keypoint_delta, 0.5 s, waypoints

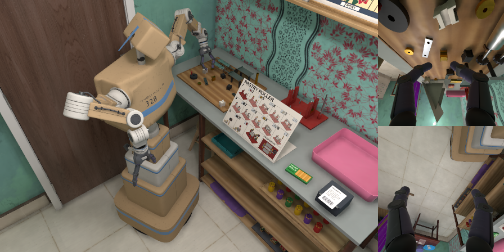R -213 1116 872, 0 100 0, 50 0 87, 126, tips 0 -74 146, 0 74 147. L 123 1250 1893, 24 86 -46, 86 4 52, 37, tips 0 27 146, 0 -26 146. Base. Camera 1345, -1 69 72, 100 2 0

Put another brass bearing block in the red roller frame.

R500500500500501499500500499 L506525494520486489512490486t500500500i500499500 B500500500
